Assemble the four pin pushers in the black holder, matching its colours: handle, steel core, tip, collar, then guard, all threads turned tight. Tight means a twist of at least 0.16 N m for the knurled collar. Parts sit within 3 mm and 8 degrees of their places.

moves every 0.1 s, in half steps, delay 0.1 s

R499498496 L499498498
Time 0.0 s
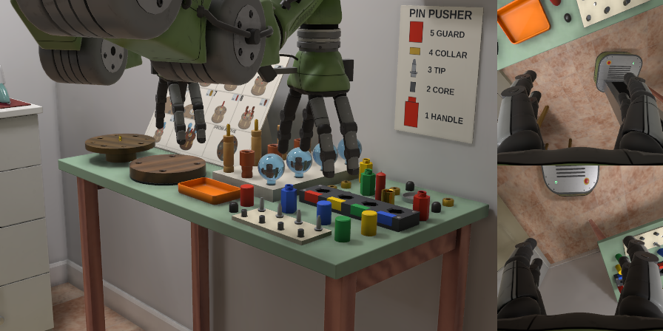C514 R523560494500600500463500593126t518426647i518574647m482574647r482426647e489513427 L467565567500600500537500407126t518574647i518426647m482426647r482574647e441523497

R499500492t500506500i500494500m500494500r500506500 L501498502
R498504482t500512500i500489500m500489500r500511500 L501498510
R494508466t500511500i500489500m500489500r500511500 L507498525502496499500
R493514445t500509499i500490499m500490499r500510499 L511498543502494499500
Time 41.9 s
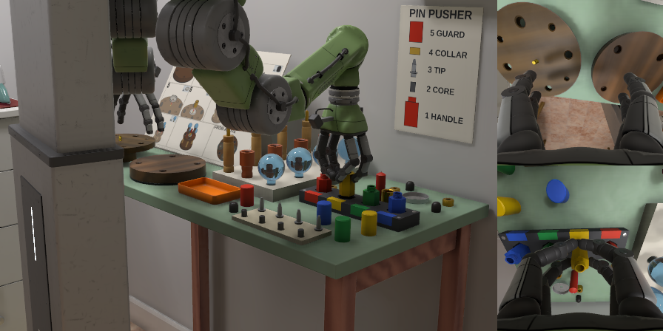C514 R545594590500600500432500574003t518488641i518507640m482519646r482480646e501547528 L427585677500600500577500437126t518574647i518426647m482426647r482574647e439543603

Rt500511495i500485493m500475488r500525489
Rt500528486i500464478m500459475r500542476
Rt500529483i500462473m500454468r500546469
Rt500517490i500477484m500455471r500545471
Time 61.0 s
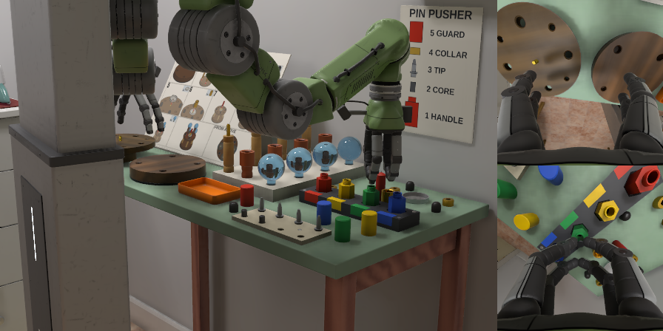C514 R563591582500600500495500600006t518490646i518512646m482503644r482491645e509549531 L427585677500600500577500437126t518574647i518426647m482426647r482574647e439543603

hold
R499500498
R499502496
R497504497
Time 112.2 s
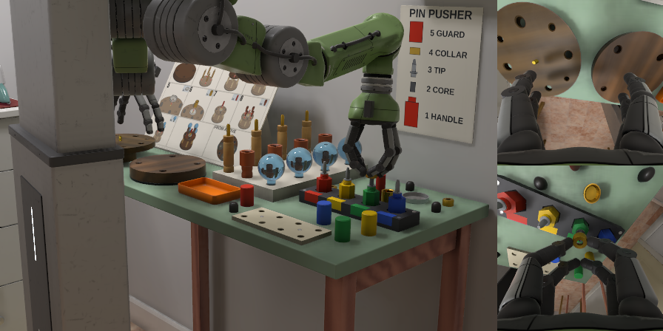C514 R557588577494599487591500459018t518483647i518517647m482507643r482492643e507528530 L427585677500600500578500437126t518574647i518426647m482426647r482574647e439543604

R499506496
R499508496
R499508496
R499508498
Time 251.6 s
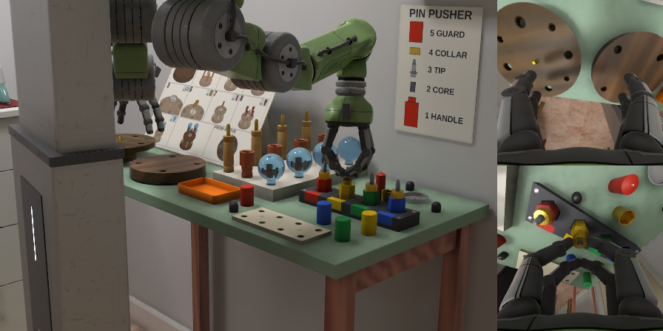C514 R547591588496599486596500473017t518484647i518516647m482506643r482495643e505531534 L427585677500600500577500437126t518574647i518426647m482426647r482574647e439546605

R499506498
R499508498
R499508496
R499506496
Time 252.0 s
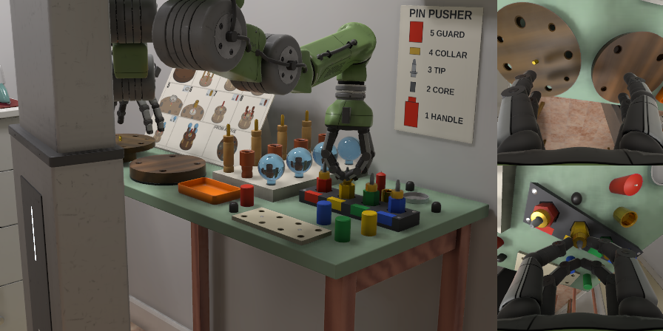C514 R547593588496599486596500473017t518484647i518516647m482506643r482495643e505532534 L427585677500600500577500437126t518574647i518426647m482426647r482574647e439546605

hold
hold
R496500499500526500500
R492500503501556502500
R491502505501582502500
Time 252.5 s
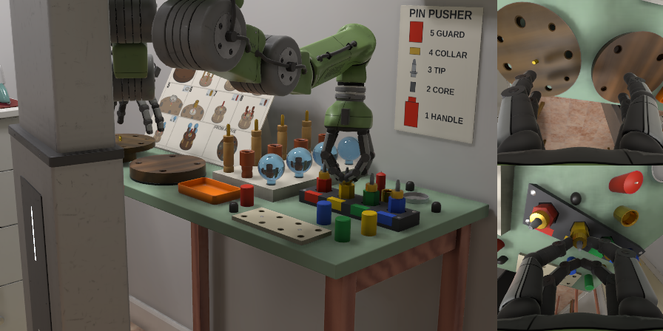C514 R547593588495599486594500466017t518484646i518516647m482506643r482495643e505532534 L427585677500600500577500437126t518574647i518426647m482426647r482574647e439546605

R489500506500600500500
R490500508500608500500
R493502511500610500500
R496500512500612500500
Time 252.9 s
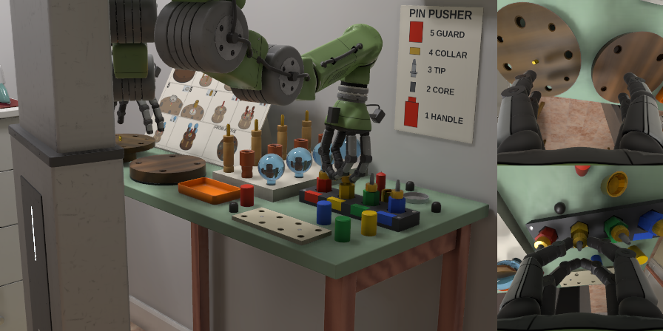C514 R545593591487599493549500413016t518484646i518516646m482506643r482495643e506537534 L427585677500600500577500437126t518574647i518426647m482426647r482574647e439546605

R498500513501612502500
R502502512501610502500
R506500511500610500500
R508500510500612500500
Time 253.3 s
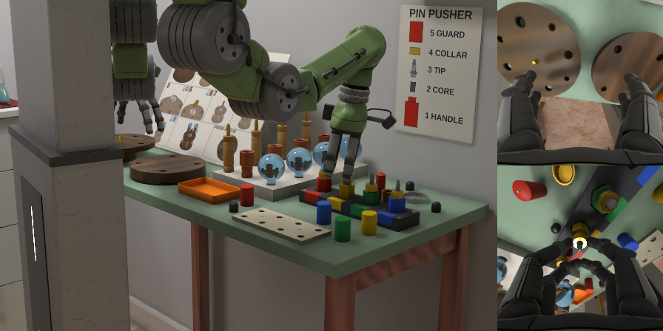C514 R544593594486599505468500405016t518484646i518516646m482506643r482495643e505543532 L427585677500600500577500437126t518574647i518426647m482426647r482574647e439546605

R509502507500612500500
R510502505500612500500
R513500502500612500500
R515500499500612500500
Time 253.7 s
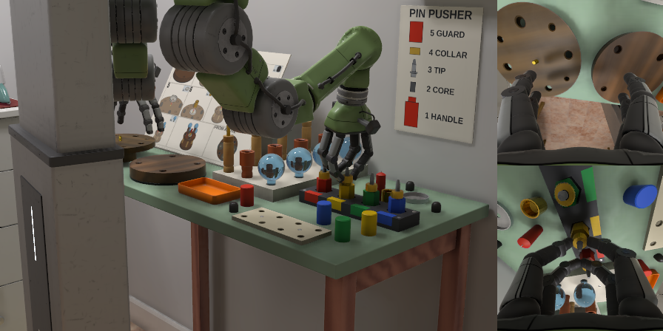C514 R547593597494599514408500461016t518484646i518516646m482506643r482495643e503549529 L427585677500600500577500437126t518574647i518426647m482426647r482574647e439546605

R514502497500610500500
R513502493500610500500t501517493i499475489
R511500490500612500500i499475489
R509500488502612499500i499475489
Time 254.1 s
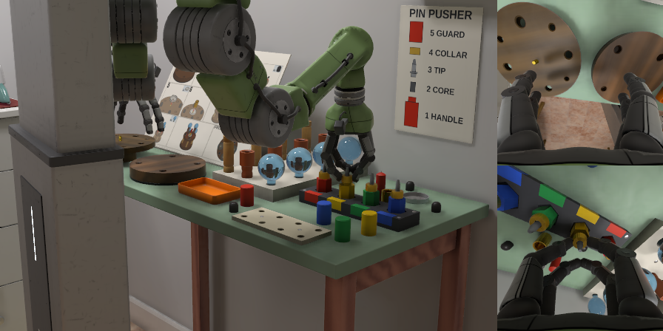C514 R550593597506599513410500543017t518484646i518516646m482506643r482495643e502552529 L427585677500600500577500437126t518574647i518426647m482426647r482574647e439546605

R508502487502610499500t500517493i499475489
R505502485500610500500i499475489
R501500485501612502500
R498502484501612502500
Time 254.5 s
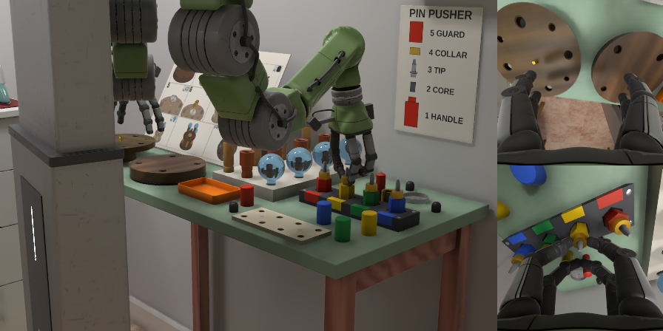C514 R553593594515599503482500598017t519484647i518516646m482506643r482495643e502554531 L427585677500600500577500437126t518574647i518426647m482426647r482574647e439546605

R497502484500612500500
R493500486500610500500
R491500486500612500500
R487502488500612500500
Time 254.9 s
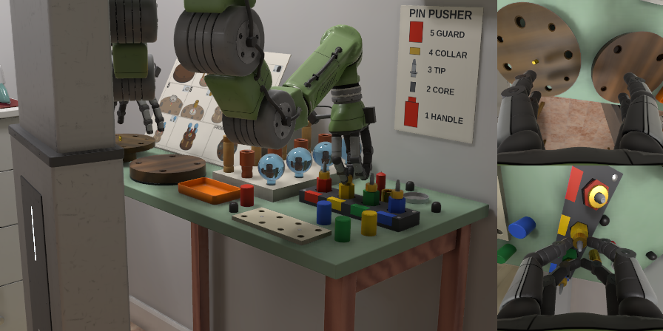C514 R552594591513599493553499585017t518484647i518516647m482506643r482495643e504553533 L427585677500600500577500437126t518574647i518426647m482426647r482574647e439546605

R486502490500608500500t500513495i499481492m500490495r500510495
R489500493501590502500t500504499i500493498m500497499r500503499
R492500496501566502500t500499500i500501500m500501500r500499500
R495500498498536501500t500499500i500501500m500501500r500499500
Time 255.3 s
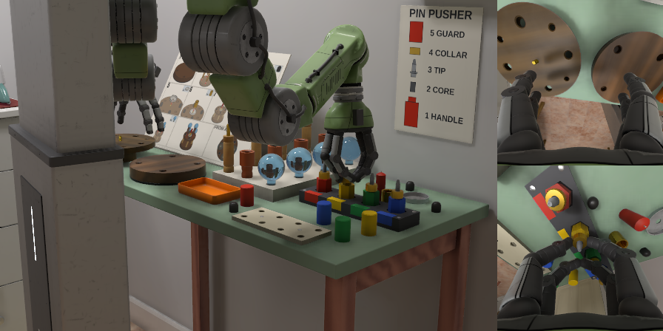C514 R549594589504599486597500523017t518483647i518516647m482506643r482495643e506553536 L427585677500600500577500437126t518574647i518426647m482426647r482574647e439546605

Rt500499500i500502500m500502500r500498500
Rt500498500i500502500m500502500r500498500
Rt500495500i500505500m500507501r500493501
R499500498502500499500m500510502r500489502
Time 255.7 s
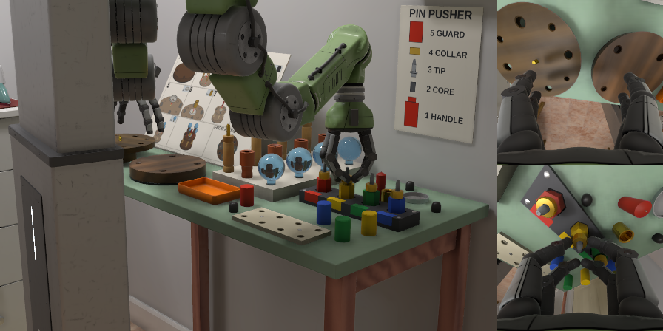C514 R549594588501599485600500507022t518481647i518519647m482509644r482492644e506551536 L427585677500600500577500437126t518574647i518426647m482426647r482574647e439546605

Rt500499500i500502500m500510502r500489502
Rm500507502
R499498498500496500500i500499500m500504501r500495501
R499498498500490500500
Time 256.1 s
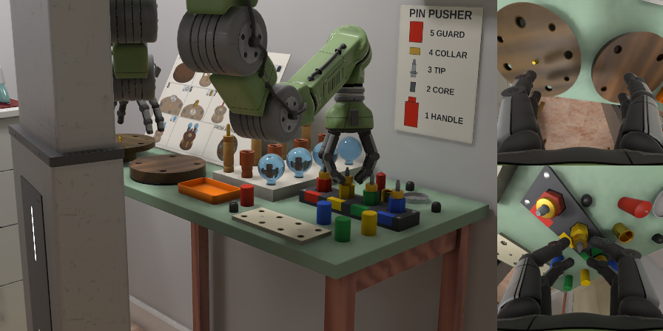C514 R549594589501599485600500507029t518478647i518522647m482519646r482481646e506552536 L427585677500600500577500437126t518574647i518426647m482426647r482574647e439546605

R503500497500472500500
R506500498500448500500
R509498501500422500500m500501501
R510498505500402500500
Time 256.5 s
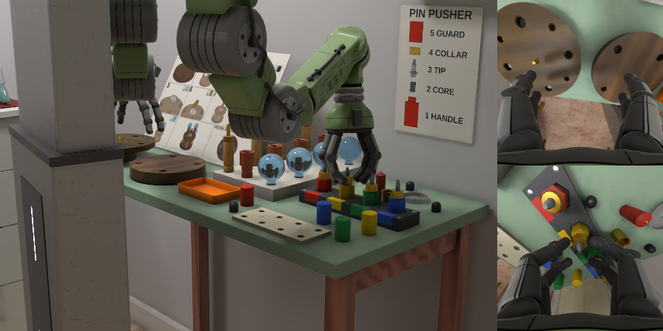C514 R549594589504599486596500528027t518478647i518522647m482521646r482479646e505552536 L427585677500600500577500437126t518574647i518426647m482426647r482574647e439546605

R511498507500394500500m500501500
R509498507502392499500
R505500509502392499500
R502500512500392500500
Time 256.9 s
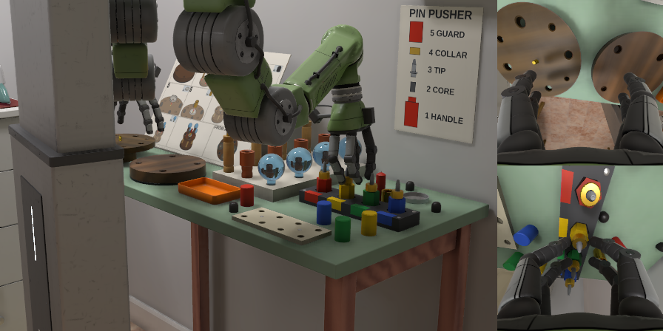C514 R552594591513599493548500588027t518478647i518522647m482522647r482479646e503553533 L427585677500600500577500437126t518574647i518426647m482426647r482574647e439546605

R500500511500392500500e492492484 Le500502500
R498498511502392499500
R495500510502392499500
R491500510499392498500
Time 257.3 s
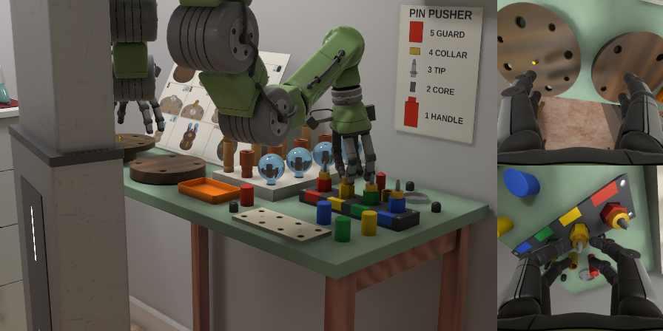C514 R552594594514599505468499595027t518478647i518522647m482522646r482479646e502552529 L427585677500600500577500437126t518574647i518426647m482426647r482574647e439546605

R489498506499392498500
R489498504500392500500
R486498503500392500500
R485498501500394500500
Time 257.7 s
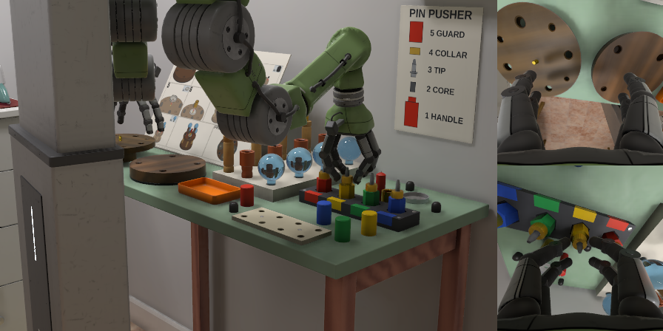C514 R550594596506599514409500541027t518478647i518522647m482522646r482479646e502551528 L427585677500600500577500437126t518574647i518426647m482426647r482574647e439547605

R486500496500392500500
R485500495502392499500
R487498492502392499500
R488498489500392500500
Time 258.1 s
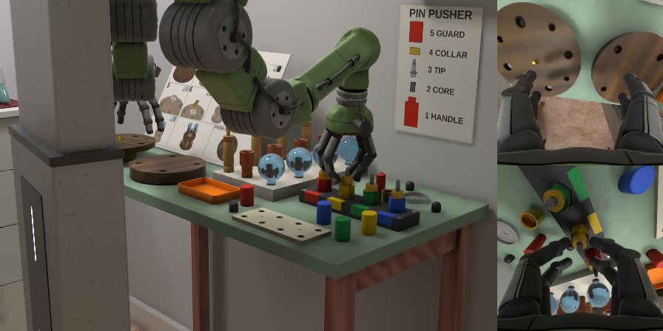C514 R547594597494599514407500462027t518478647i518522647m482522646r482479646e503548529 L427585677500600500577500437126t518574647i518426647m482426647r482574647e439547605

R490498489500392500500
R493498486500392500500
R495498485500390500500
R497500484502392499500
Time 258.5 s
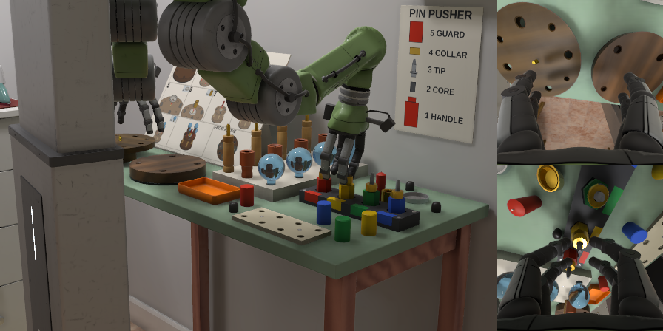C514 R544594594486599505465500406027t518478647i518522647m482522646r482479646e505543531 L427585677500600500577500437126t518574647i518426647m482426647r482574647e439547605

R500500483502392499500
R503498484499392498500
R506498487499392498500
R509500488500394500500
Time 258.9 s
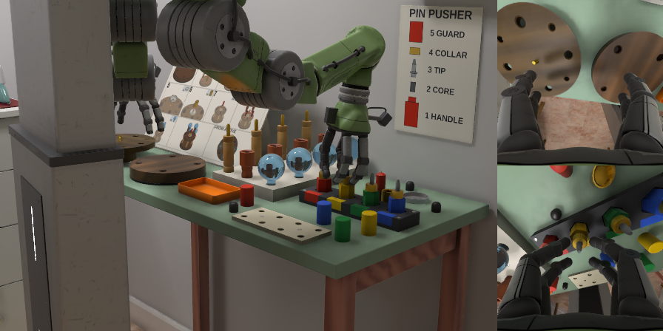C514 R545594591487599493544500410027t518478647i518522647m482522646r482479646e506537534 L427585677500600500577500437126t518574647i518426647m482426647r482574647e439547605

R507500491500412500500
R506498492502434499500t500504499i500497500m500498500r500502500
R502498495502462499500t500506499i500495500m500492500r500508500
R501498497500484500500t500506500i500495500m500490500r500509500
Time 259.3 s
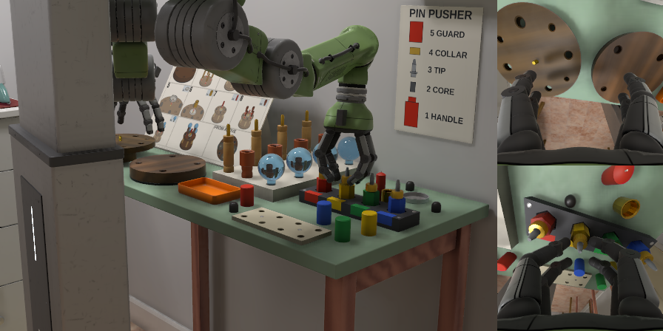C514 R547594589494599487590500457026t518479647i518521647m482522646r482479646e506533534 L427585677500600500577500437126t518574647i518426647m482426647r482574647e439547605

Rt500504500i500495500m500495500r500504500
Rt500501500i500498499m500498500r500501500
Rt500506497i500490496m500493497r500507497
R499500496t500512495i500481492m500485493r500516493
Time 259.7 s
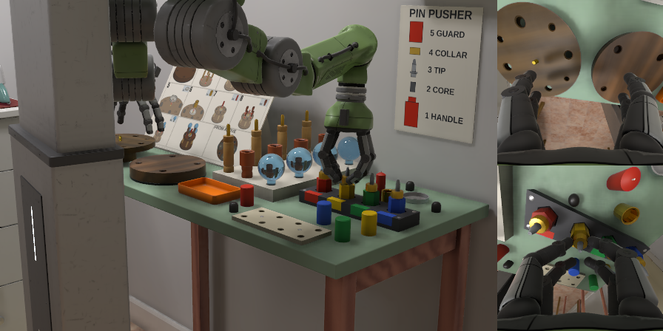C514 R547594589495599486593500464020t518483647i518519647m482514647r482486646e506533535 L427585677500600500577500437126t518574647i518426647m482426647r482574647e439547605

R499500496500504500500t500517492i500476489m500480490r500520490
R496498499500524500500t500516493i500477490r500514493
R492498503500552500500t500517493i500477490r500513494
R491498505500580500500m500487494e504506499
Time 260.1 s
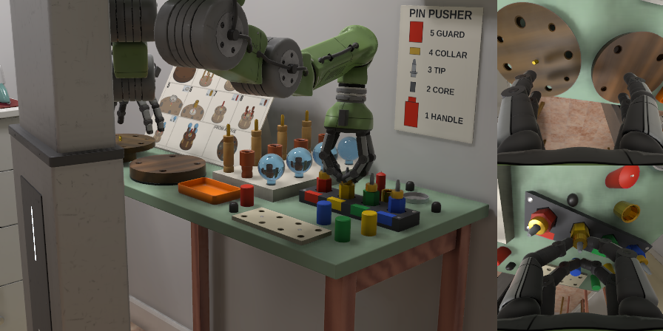C514 R546594589494599487590500457017t518484646i518517646m482506643r482494643e506533535 L427585677500600500577500437126t518574647i518426647m482426647r482574647e439547605

R492498507500600500500i500476490
R493498509502606499500
R493500509502608499500
R495500510500610500500
